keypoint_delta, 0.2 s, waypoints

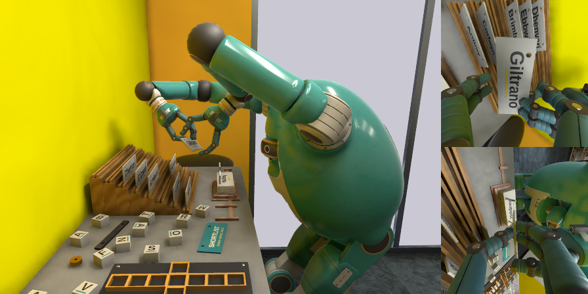R -108 233 1061, 69 68 -25, 70 -71 1, 0, tips 0 -8 145, 12 8 147, -12 8 146. L -92 237 1015, -70 72 3, -69 -68 25, 76, tips 0 47 145, 12 -46 147, -12 -46 147. Base. Camera 414, 0 24 97, 100 1 0

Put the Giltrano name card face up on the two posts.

R500500500t500512495i500490496m500491497 L501501499502502496491494499t500498500i500501500m500501500 B500500500
